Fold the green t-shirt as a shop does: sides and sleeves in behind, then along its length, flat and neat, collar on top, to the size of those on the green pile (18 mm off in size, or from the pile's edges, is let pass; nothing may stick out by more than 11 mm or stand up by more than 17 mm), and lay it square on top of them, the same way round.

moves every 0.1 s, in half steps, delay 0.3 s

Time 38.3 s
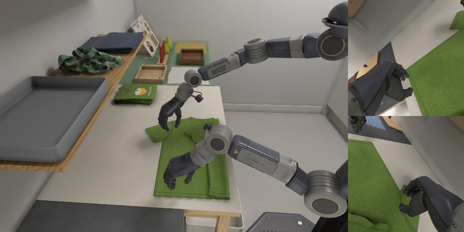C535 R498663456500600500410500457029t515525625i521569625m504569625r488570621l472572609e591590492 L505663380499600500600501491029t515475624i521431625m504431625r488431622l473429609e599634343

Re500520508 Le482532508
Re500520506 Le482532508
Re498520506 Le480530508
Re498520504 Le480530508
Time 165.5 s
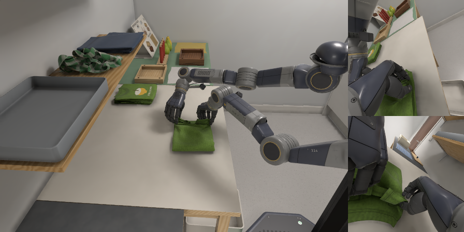C535 R504670479489596476463474411018t515529625i521561625m504562625r487561622l472564609e584619485 L544671476500600499532499405016t515469625i520439625m504438625r487437621l472436609e586632384

R506496506510498496500t500497500i500504500m500503500r500503500l501503500 L500496506510504504500m500497500l500496500
R506496506510496496500t500495500i500505500m500505500r500505500l501505500 L502496508510504504500t500505500i500495500m500496500r500495500l500495500
R506496506510496496500 L502498508508502502500m500497500
R506496504510496496500t500496500i500504500m500504500r500504500l500504500 L502496506508502502500t500504500i500496500m500496500r500497500l500497500
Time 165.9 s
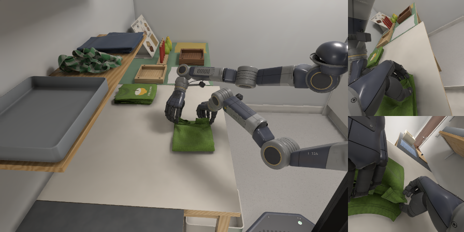C535 R505670481493598484465483408026t515526624i521567625m504568625r487568622l472570609e584618486 L543670479498600507530507405027t515474624i521432625m504432625r487432622l472430609e586635382

R506498504510498496500t500496500i500503500m500503500r500503500l500503500 L502496506508502502500t500504500i500497500m500496500r500497500l500497500
R506498506508498498500i500503500m500503500r500503500l500503500 L502496506506500502500
R506496504506498498500t500497500i500502500l500502500 L502498506506500502500i500498500m500498500r500498500l501498500
R506496502504498498500
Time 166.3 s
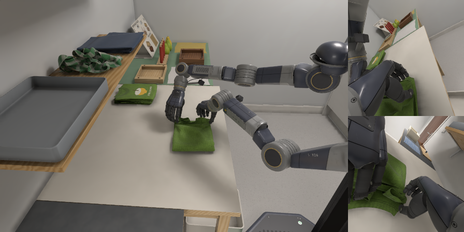C535 R505670483496600491467490406037t515521624i521573625m504573625r487573622l473575609e582615485 L543670481496599514527514405037t515479624i521427625m504427625r487427622l472425609e587636381

R504498500504498498500t500499500 L502498500504502500500l500499500
R504498498
L502498498
hold
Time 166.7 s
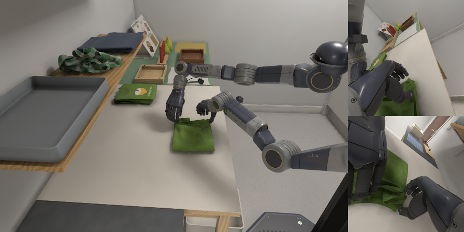C535 R506670485498600496468495405043t515518624i521576625m504576625r487576622l473578609e582614485 L543670483495598518527518405043t515482624i521424625m504424625r487424622l473422609e587637381

hold
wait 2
R504496494
R506496494
hold
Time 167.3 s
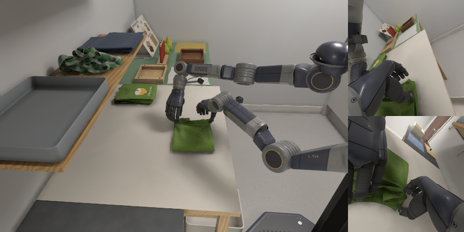C535 R506670485499600497469497405043t515517624i521576625m504576625r487576622l473578609e581613484 L543670483495598519526519405043t515482624i521424625m504424625r487424622l472422609e587637381

hold
hold
hold
hold
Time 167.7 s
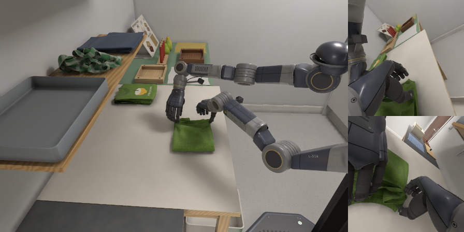C535 R506670485499600497469497405043t515517624i521576625m504576625r487576622l473578609e582614485 L543670483495598519526519405043t515482624i521424625m504424625r487424622l472422609e587637381

R504492500i500501500m500501500r500501500l500501500 L504492498500498502500t500501500r500499500
R504484502t500499500m500502500r500502500l500502500 L506484498500496502500t500502500i500499500m500499500r500498500l500499500
R504474502i500501500 L510476496502494502500
R506470504500498500500t500497500i500502500m500502500r500502500l500502500 L512470496502492500500t500502500i500498500m500498500r500498500l500498500
R506468502500496500500i500502500 L516468494504490502500
R504468498502496500500t500497500i500503500m500503500r500503500l500503500 L520466494506490502500t500502500i500497500m500498500r500498500l500497500
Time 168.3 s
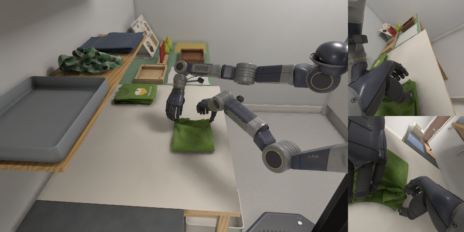C535 R506668485499600497469497405045t515517624i521577625m504577625r487577622l473579609e582613485 L543667483494598519528520406045t515483624i521424625m504423625r487423622l472421609e588638381

R506468496502496500500 L524468488506488502500i500498500
R510468496502494500500t500497500i500503500m500503500r500503500l500503500 L524468484506486504500t501502500i500498500m500498500r500498500l500498500
R512472496502494500500e502484508 L526472478506486504500
R512474496502494500500t500497500i500503500m500503500r500503500l500503500 L528472476508488504500t500503500i500498500m500498500r500498500l500498500
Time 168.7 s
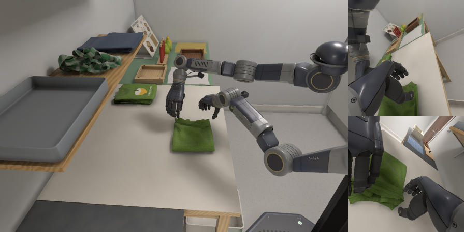C535 R506662486499600497471497404049t515515624i521579625m504579625r487579622l473581610e581610485 L546662483492597521534523409048t514485624i521422625m504422625r487421622l472419609e589640380

R512476494502494500500 L530476472506488504500t500502500
R514478494502494500500t501497500i500503500m500503500r500503500l500502500 L532478468506488502500t500502500i500498500m500498500r500498500l501498500
R514482496 L530482468506488502500
R512486494500496500500t500498500i500502500r500502500l500501500 L528486470504490502500t500501500m500498500
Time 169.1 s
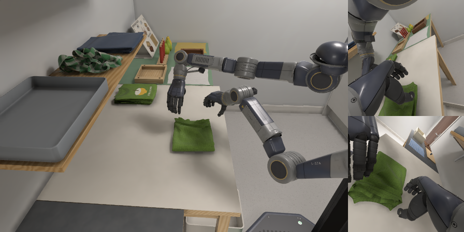C535 R508657486499600499475499403055t514512624i521582625m504582625r487582622l472585610e582608488 L551655479487596525542529414052t515487624i521420625m504420625r487419622l472417609e593646376

R510490494m500501500 L522490476504492502500i500499500
R508494496502498500500t500499500 L516494482
L510498490500498500500
R504498498
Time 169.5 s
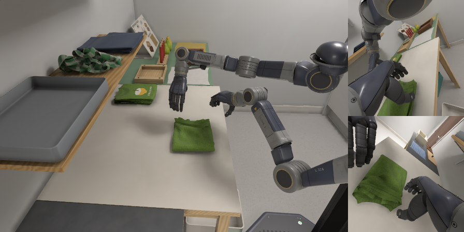C535 R510653486499600499478499402061t515509624i521585625m504585625r487585622l472587609e584607490 L558652473483594528549533419056t515488624i521418625m504418625r487417622l473415609e597652372

L502498498
hold
Rl500501500 L500498496t500501500i500499500r500498500l500499500
R508496496498502500500 L496496490500496500500
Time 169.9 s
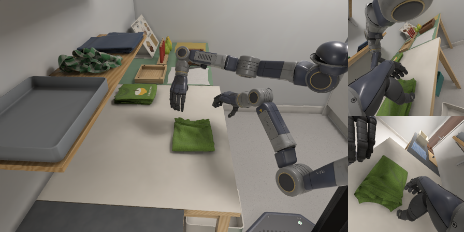C535 R511652486499600500479500402062t515508624i521585625m504585625r487586622l472588609e585608490 L560651470482594528551534421057t515489624i521417625m504417625r487417622l473415609e598653371

R516492496496506502500t500499500i500501500m500501500r500501500 L492496482498492498500t500503500i500497500m500497500r501497500l500498500
R526490496492512504500 L486494470498488498500l500498500
R532488494490516504500t500498500i500502500m500502500r500502500l500501500 L481492460496484496500t500504500i500497500m500497500r500497500l500497500
R538486493488518506500 L475492454494480494500t500504500i500497500m500497500r500497500l500499500
R542486491486520506500t500498500i500502500m500502500r500502500l500502499 L471492450494476494500i500497500m500497500r500497500l500498499
